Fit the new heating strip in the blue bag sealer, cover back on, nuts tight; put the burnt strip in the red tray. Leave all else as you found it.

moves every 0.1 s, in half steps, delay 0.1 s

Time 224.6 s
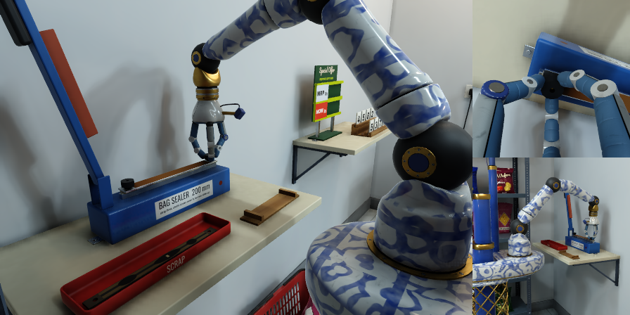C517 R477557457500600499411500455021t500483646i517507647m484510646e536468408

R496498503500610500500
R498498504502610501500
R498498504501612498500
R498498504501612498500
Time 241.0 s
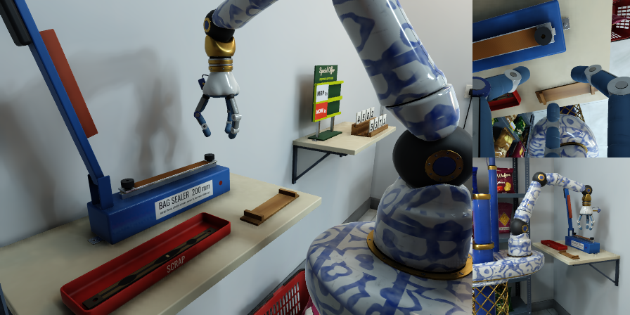C517 R491536445499600501599500512058t500463646i532518646m468520647e539457383

R534474470
R519484483
R507494495
hold
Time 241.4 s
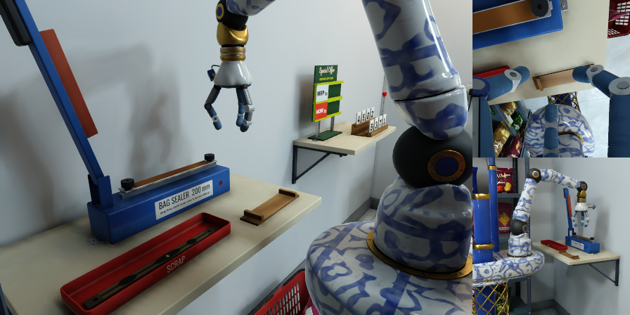C517 R495533442500600500599500513059t500463646i532519646m467519646e545454380

R500500500
hold
hold
hold
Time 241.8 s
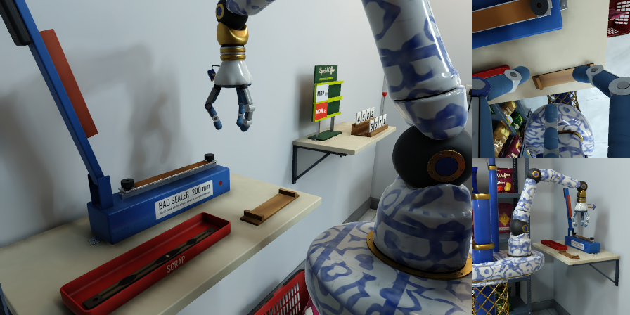C517 R495533442500600500599500513059t500463646i532519646m467519646e545454380

hold
hold
hold
hold
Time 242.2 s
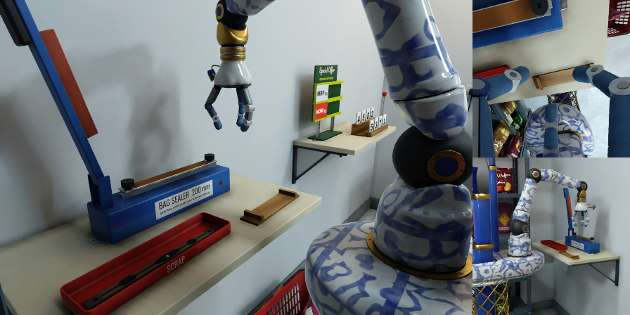C517 R495533442500600500599500513059t500463646i532519646m467519646e545454380

done
